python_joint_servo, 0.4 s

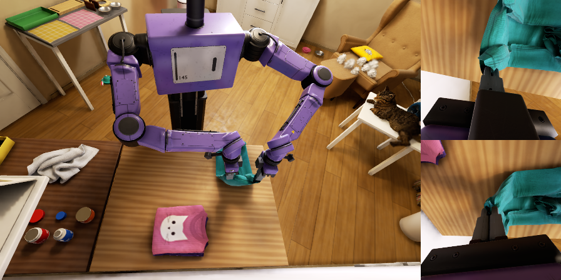R joints 70 9 87 89 -92 -91 31, 462 78 131, 19 9 -98, -97 20 -17, 6. L joints 73 56 87 106 -84 -77 -31, 496 203 132, 13 -13 -98, -95 27 -16, 3. Torso joints 808. Base. Camera 743 -157 883, -52 22 -82, 25 96 10
right.servo_j([1.228, 0.161, 1.512, 1.546, -1.612, -1.596, 0.540])
right.gripper.move(0.006)
left.servo_j([1.269, 0.970, 1.512, 1.850, -1.473, -1.348, -0.550])
left.gripper.move(0.003)
torso.move(0.808)
base.move(0.000, 0.000, 0.000)

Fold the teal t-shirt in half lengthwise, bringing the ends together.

right.servo_j([1.286, 0.132, 1.416, 1.786, -1.711, -1.729, 0.857])
right.gripper.move(0.004)
left.servo_j([1.238, 1.232, 1.497, 2.195, -1.714, -1.211, -0.500])
left.gripper.move(0.001)
